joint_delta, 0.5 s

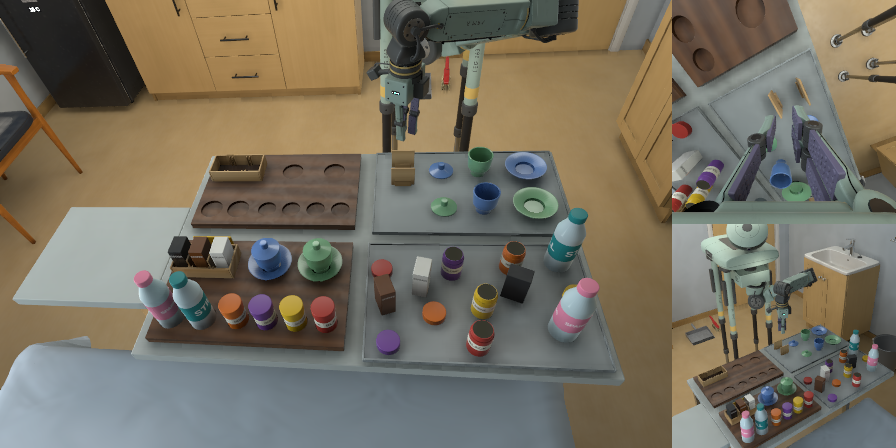R joints -57 114 68 111 59 100 50, 622 -42 164, 0 0 -100, -93 37 0, 20. Torso joints 553. Base. Camera 1445 16 804, -63 -19 -76, -18 98 -10

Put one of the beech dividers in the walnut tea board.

R510478548511540467300500 B500500500
